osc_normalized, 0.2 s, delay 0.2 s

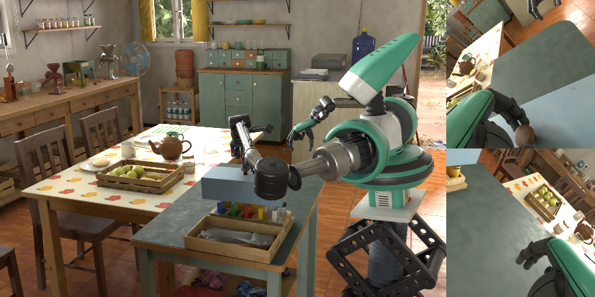R 422 -253 995, 1 0 -100, 92 38 1, 62, tips 15 9 124, 24 85 126, 6 85 126, -10 40 66, -21 39 60. L 462 158 1025, 0 0 -100, -48 87 0, 22, tips 15 -27 124, 24 -65 125, 6 -65 125, -10 -43 56, -22 -42 51. Base. Camera -361 1556 1594, 53 -80 -29, -84 -54 -2

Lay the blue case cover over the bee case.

[0.000, 0.000, 0.000, 0.000, 0.000, 0.000, -0.29, 0.000, 0.000, 0.000, 0.000, 0.000, 0.000, 0.000, 0.000, 0.000, 0.000, 0.000, 0.000, 0.000, 0.000, 0.000, -0.042, -0.005, -0.007, 0.000, -0.008, -0.044, 0.84, 0.000, 0.000, 0.000, 0.000, 0.000, 0.000, 0.000, 0.000, 0.000, 0.000, 0.000, 0.000, 0.000, 0.000, 0.000, 0.000, 0.000, 0.000]
